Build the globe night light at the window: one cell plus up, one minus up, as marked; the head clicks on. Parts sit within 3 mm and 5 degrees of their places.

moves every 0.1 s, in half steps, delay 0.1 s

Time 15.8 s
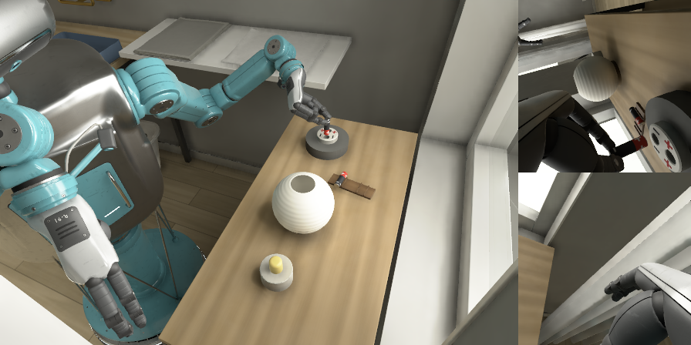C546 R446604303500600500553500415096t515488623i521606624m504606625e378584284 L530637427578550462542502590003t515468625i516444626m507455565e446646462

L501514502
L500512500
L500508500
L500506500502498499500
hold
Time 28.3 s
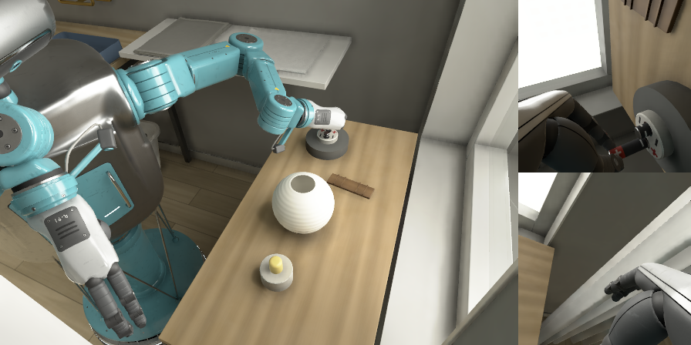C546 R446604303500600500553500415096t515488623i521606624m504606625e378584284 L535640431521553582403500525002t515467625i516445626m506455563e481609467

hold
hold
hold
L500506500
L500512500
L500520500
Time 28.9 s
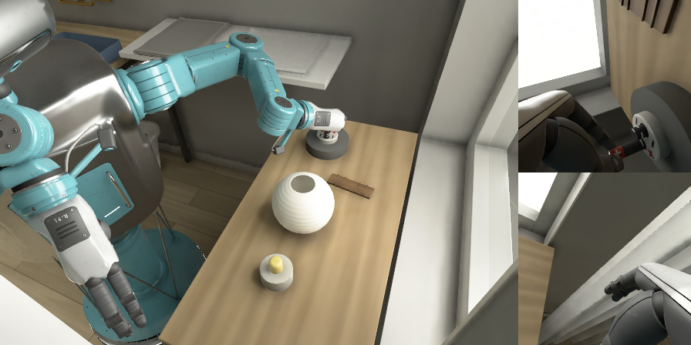C546 R446604303500600500553500415096t515488623i521606624m504606625e378584284 L535641431521553582403500525002t515467625i516445626m506455563e481609467

L500526500
L500528500
L500524500
L500518500
L500510500
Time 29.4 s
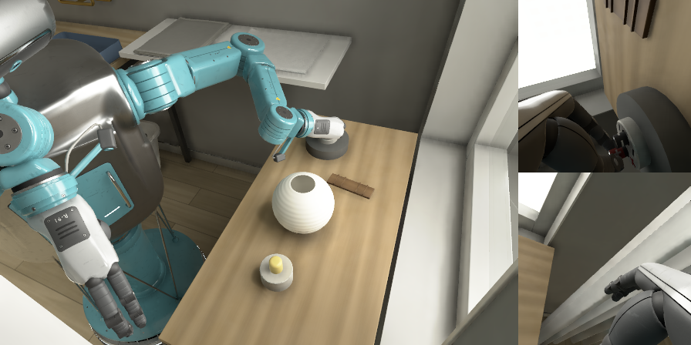C546 R446604303500600500553500415096t515488623i521606624m504606625e378584284 L535647431521553582403500525003t515467625i516445626m506455563e482609466

L500506500
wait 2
L500500500
hold
Lt501493498i501507498
L500502500t500501500i500501500
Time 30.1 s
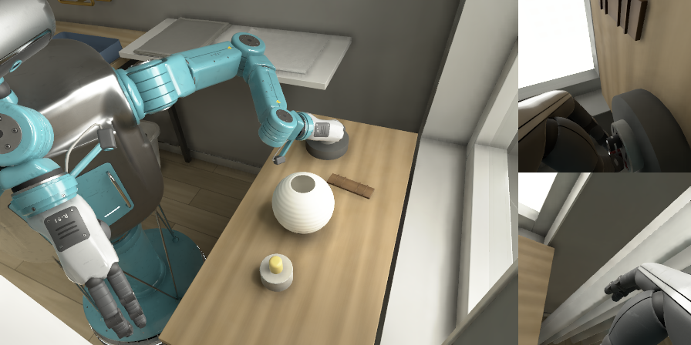C546 R446604303500600500553500415096t515488623i521606624m504606625e378584284 L535649431521553582403500525003t515467625i516445626m506455563e482609466

Li500499500
Lt500502500i500499500
Li500498500
Lt501502500i500497500
Lt500507500i499489499m500501504
Lt500509500i499487499
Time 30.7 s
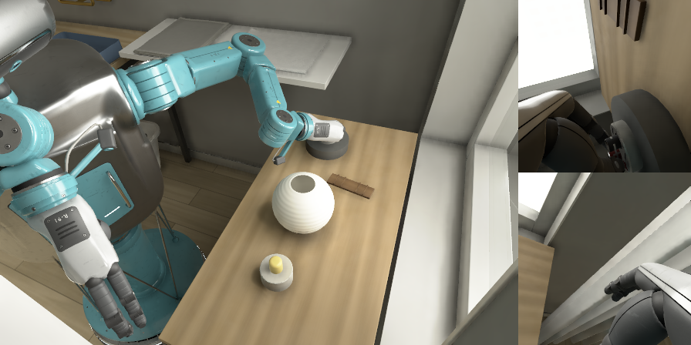C546 R446604303500600500553500415096t515488623i521606624m504606625e378584284 L535649431521553582403500525008t515471625i516441626m506455563e482609466

L500498500t500506500i499490500m500501508
L500490500t500501500i500496500
L500480500
L499466498497502503500m500500502
L496454493494506505500m500500502e491498508
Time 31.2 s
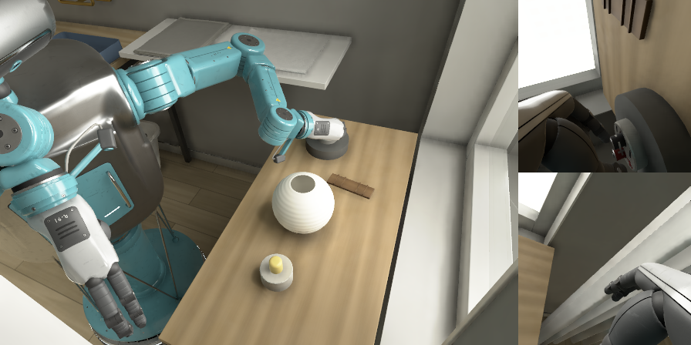C546 R446604303500600500553500415096t515488623i521606624m504606625e378584284 L535646431521554582403500525018t515477625i515430626m506457571e481610467

L490448482489512509500m500500502
L485448469486518514500m500500502
L479452452483524517500m500500502
L472454438481526518500
L465458423482524520500
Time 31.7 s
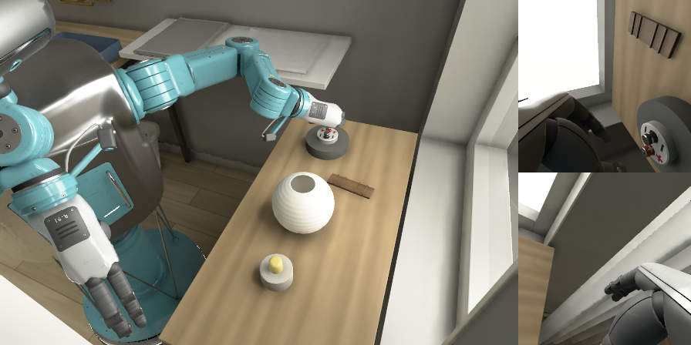C546 R446604303500600500553500415096t515488623i521606624m504606625e378584284 L532635424525564572407494537018t515477625i515430625m506457573e480611467

L463462414482522520500
L462468407482522520500
L460470404483522517500
L457476403484520516500
L458480402484520516500
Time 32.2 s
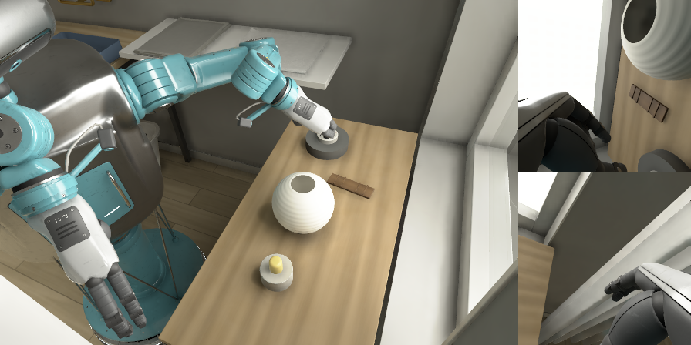C546 R446604303500600500553500415096t515488623i521606624m504606625e378584284 L523625400527579555419488558018t515477625i515430625m506457574e493606456

L458484402483520517500
L457488401483520517500
L459492399484518518500
L459498399483520517500
L459504399483520517500e521456444
